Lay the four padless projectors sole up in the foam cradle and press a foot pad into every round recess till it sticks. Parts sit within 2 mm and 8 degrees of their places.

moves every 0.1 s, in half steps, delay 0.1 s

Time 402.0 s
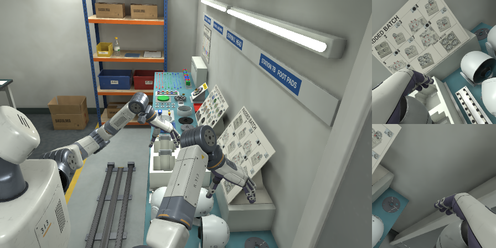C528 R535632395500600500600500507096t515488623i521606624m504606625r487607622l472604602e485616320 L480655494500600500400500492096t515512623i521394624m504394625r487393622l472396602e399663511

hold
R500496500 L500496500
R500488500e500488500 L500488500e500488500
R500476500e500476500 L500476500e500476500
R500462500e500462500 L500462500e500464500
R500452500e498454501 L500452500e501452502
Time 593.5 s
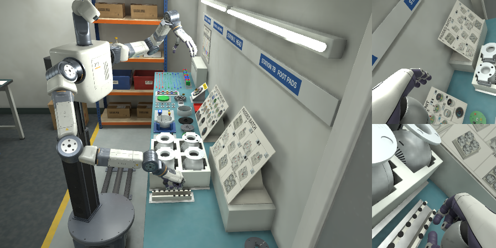C528 R493713488505600502596494526005t517533607i518561608m507544574r491540566l479540559e389647467 L497587640500600500419500559096t515521618i521386619m504385621r487385617l472387596e441592706

hold
hold
hold
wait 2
R501516502
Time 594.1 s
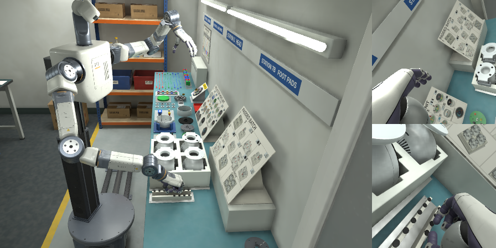C528 R493717488506600502596494526005t517533607i518561608m507544574r491540566l479540559e389648469 L497587640500600500419500559096t515521618i521386619m504385621r487385617l472387596e441592706

R501534502
R501540502
R500532500
R500516500499500498500
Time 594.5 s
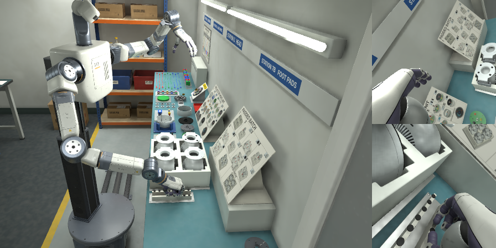C528 R493723488506600502596494526005t517533607i518561608m507544574r491540566l479540559e390650471 L497587640500600500419500559096t515521618i521386619m504385621r487385617l472387596e441592706

hold
hold
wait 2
R500504500t501504501i501495500
hold
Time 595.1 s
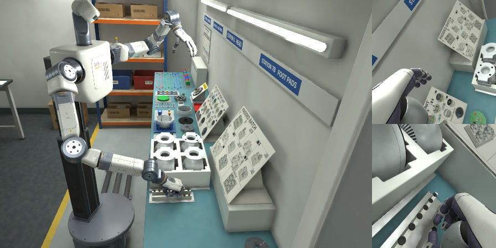C528 R493724488506600501596494526004t517533606i518561608m507544574r491540566l479540559e391650472 L497587640500600500419500559096t515521618i521386619m504385621r487385617l472387596e441592706

Ri501495500
Rt500497500i500495500
Rt500499499i500498498m500500499r500500499
Rm500500498r500501498l500500499
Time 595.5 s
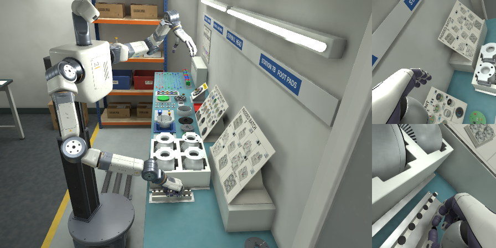C528 R493724488506600501596494526000t518535607i519557609m507544574r491540566l479540559e391650472 L497587640500600500419500559096t515521618i521386619m504385621r487385617l472387596e441592706

Ri500500499m500500497l500500498
Rr500501498
hold
hold
